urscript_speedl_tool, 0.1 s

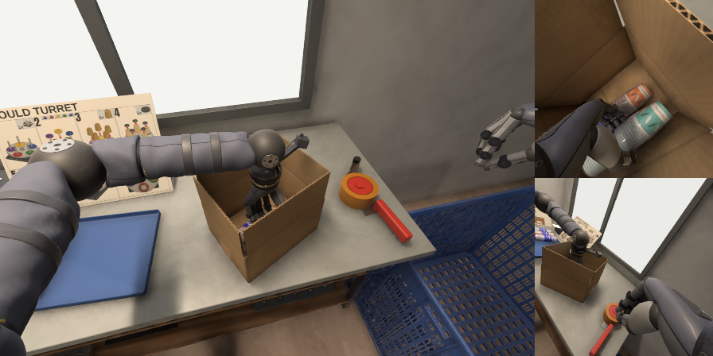R 369 282 315, -32 94 7, -58 -26 77, 0, tips 15 41 124, 21 51 126, 4 49 125, -12 51 122, -28 53 109. L 28 518 352, 38 81 -45, 52 -59 -62, 48, tips 15 -14 124, 21 -77 125, 3 -77 125, -12 -76 121, -28 -74 109. Base. Head 4 46. Camera 1390, 0 72 70, 100 0 0

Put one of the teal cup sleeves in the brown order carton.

speedl(in_tool([0.000, 0.000, 0.000, 0.00, 0.00, 0.00]), a=5) # right
rq_move(254) # right
set_thumb([0.000, 0.000, 0.000]) # right
set_index([0.000, 0.000, 0.000]) # right
set_middle([0.000, 0.000, 0.000]) # right
set_ring([0.000, 0.000, 0.000]) # right
set_little([0.000, 0.000, 0.000]) # right
speedl(in_tool([0.003, 0.020, -0.045, 0.00, 0.00, 0.00]), a=5) # left
rq_move(112) # left
set_thumb([0.001, 0.021, -0.001]) # left
set_index([0.000, -0.015, 0.000]) # left
set_middle([0.000, -0.013, 0.000]) # left
set_ring([0.000, -0.031, 0.000]) # left
set_little([0.000, -0.023, 0.000]) # left
set_base([0.000, 0.000, 0.00])
set_head([0.00, 0.00])
